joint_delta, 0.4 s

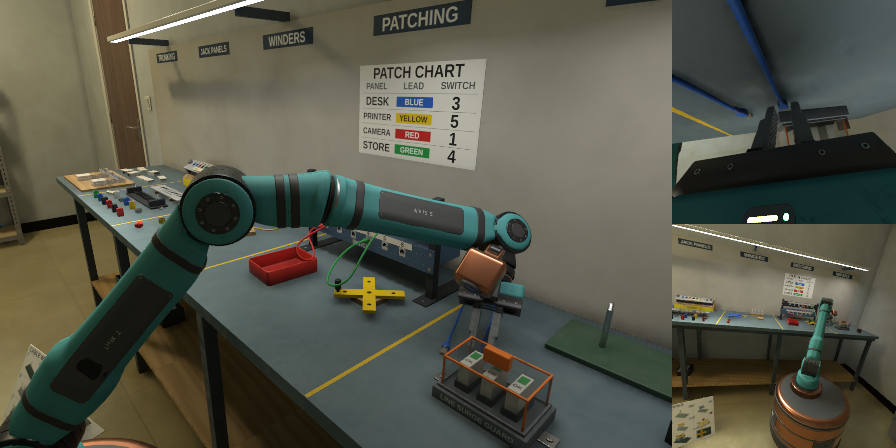R joints 75 35 69 -35 104 128, 151 -833 842, -65 28 -71, -39 -92 0, 21. Base. Camera -508 -619 1284, 95 7 -31, 7 -100 0

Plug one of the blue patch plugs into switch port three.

R500501505501495503500 B500500500
